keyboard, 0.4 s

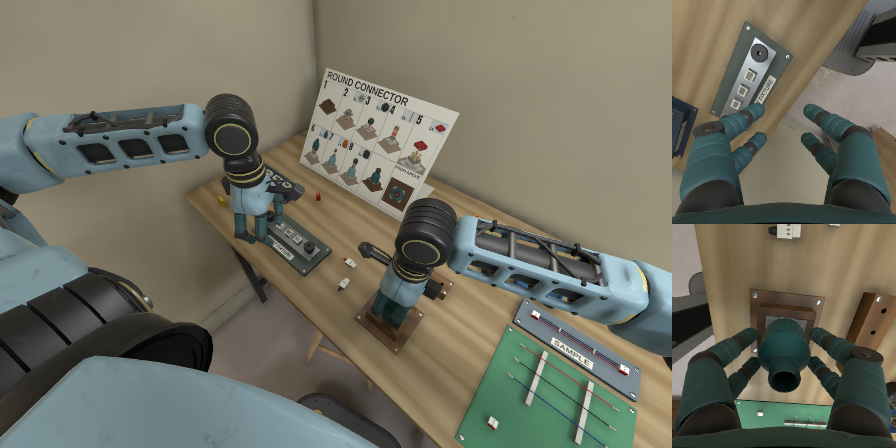R 115 478 202, 0 100 0, 58 0 81, 53, tips 19 -35 131, 19 35 131, -19 35 131, -19 -35 131. L -143 404 326, 0 100 0, -17 0 -98, 40, tips 18 28 131, 19 -28 131, -19 -28 131, -19 28 131. Base. Camera 1355, 0 77 64, 100 0 0

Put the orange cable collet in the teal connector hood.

R> d1 r56 L> x1
